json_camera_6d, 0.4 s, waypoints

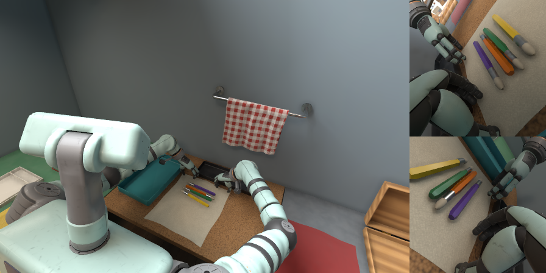R 86 242 988, 3 76 65, -84 -34 43, 45, tips 13 11 105, 18 69 105, 3 69 105. L -78 193 1053, 2 76 65, -93 -22 29, 45, tips 13 -12 104, 17 -69 106, 4 -69 105. Base. Camera 1559, 4 -84 -55
{"right": {"position": [0.086, 0.242, 0.988], "rotation": [-0.549, 0.552, -0.628, -0.835, -0.337, 0.434], "gripper": 0.045, "thumb": [0.013, 0.011, 0.105], "index": [0.018, 0.069, 0.105], "middle": [0.003, 0.069, 0.105]}, "left": {"position": [-0.078, 0.193, 1.053], "rotation": [-0.361, 0.611, -0.704, -0.932, -0.219, 0.288], "gripper": 0.045, "thumb": [0.013, -0.012, 0.104], "index": [0.017, -0.069, 0.106], "middle": [0.004, -0.069, 0.105]}, "base": [0.000, 0.000, 0.000]}

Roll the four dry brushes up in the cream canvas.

{"right": {"position": [0.085, 0.247, 0.991], "rotation": [-0.549, 0.553, -0.627, -0.835, -0.338, 0.434], "gripper": 0.046, "thumb": [0.013, 0.010, 0.105], "index": [0.018, 0.069, 0.105], "middle": [0.003, 0.069, 0.105]}, "left": {"position": [-0.079, 0.198, 1.057], "rotation": [-0.360, 0.611, -0.704, -0.933, -0.219, 0.287], "gripper": 0.047, "thumb": [0.013, -0.010, 0.104], "index": [0.017, -0.070, 0.106], "middle": [0.004, -0.070, 0.105]}, "base": [0.000, 0.000, 0.000]}
